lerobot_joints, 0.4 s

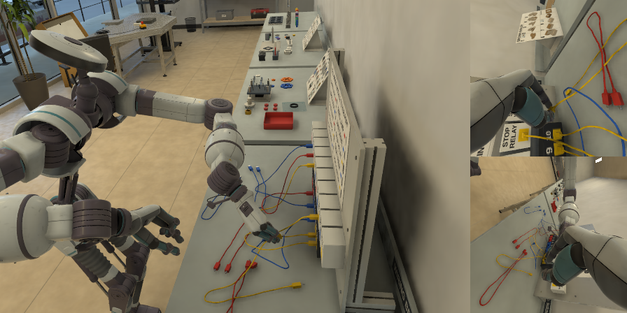R joints 90 106 -68 120 137 -46 -105, 535 -476 1142, 64 4 -76, 1 100 6, 8, tips 21 38 153, 23 79 155, 8 54 93. L joints 102 7 -91 90 29 -60 18, 785 -263 989, 61 21 -77, -39 92 -6, 0, tips 21 -44 152, 24 -70 154, 9 -56 79. Torso joints 482. Base. Camera 837 -1181 1830, -15 85 -50, 99 14 -6
{"right_j1.pos": 90.4, "right_j2.pos": 105.9, "right_j3.pos": -68.3, "right_j4.pos": 120.0, "right_j5.pos": 136.5, "right_j6.pos": -46.1, "right_j7.pos": -105.4, "right_grip.pos": 7, "right_thumb_x.pos": 21.0, "right_thumb_y.pos": 37.8, "right_thumb_z.pos": 153.5, "right_index_x.pos": 23.2, "right_index_y.pos": 78.7, "right_index_z.pos": 155.1, "right_middle_x.pos": 8.4, "right_middle_y.pos": 54.0, "right_middle_z.pos": 93.1, "left_j1.pos": 101.6, "left_j2.pos": 7.3, "left_j3.pos": -91.2, "left_j4.pos": 89.6, "left_j5.pos": 28.7, "left_j6.pos": -60.1, "left_j7.pos": 18.4, "left_grip.pos": 0, "left_thumb_x.pos": 20.8, "left_thumb_y.pos": -43.7, "left_thumb_z.pos": 152.1, "left_index_x.pos": 24.5, "left_index_y.pos": -70.0, "left_index_z.pos": 154.0, "left_middle_x.pos": 8.9, "left_middle_y.pos": -55.9, "left_middle_z.pos": 78.9, "t1.pos": 481.9, "forward.pos": 0.0, "left.pos": 0.0, "turn_left.pos": 0.0}

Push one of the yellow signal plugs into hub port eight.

{"right_j1.pos": 90.4, "right_j2.pos": 105.9, "right_j3.pos": -68.1, "right_j4.pos": 120.0, "right_j5.pos": 136.4, "right_j6.pos": -46.1, "right_j7.pos": -105.2, "right_grip.pos": 7, "right_thumb_x.pos": 21.1, "right_thumb_y.pos": 37.6, "right_thumb_z.pos": 153.5, "right_index_x.pos": 23.4, "right_index_y.pos": 78.6, "right_index_z.pos": 155.0, "right_middle_x.pos": 8.3, "right_middle_y.pos": 54.2, "right_middle_z.pos": 92.7, "left_j1.pos": 106.8, "left_j2.pos": 16.3, "left_j3.pos": -89.9, "left_j4.pos": 93.4, "left_j5.pos": 41.4, "left_j6.pos": -50.5, "left_j7.pos": 5.3, "left_grip.pos": 0, "left_thumb_x.pos": 23.8, "left_thumb_y.pos": -63.1, "left_thumb_z.pos": 145.2, "left_index_x.pos": 27.5, "left_index_y.pos": -50.9, "left_index_z.pos": 146.1, "left_middle_x.pos": 8.9, "left_middle_y.pos": -56.0, "left_middle_z.pos": 78.9, "t1.pos": 481.4, "forward.pos": 0.0, "left.pos": 0.0, "turn_left.pos": 0.0}
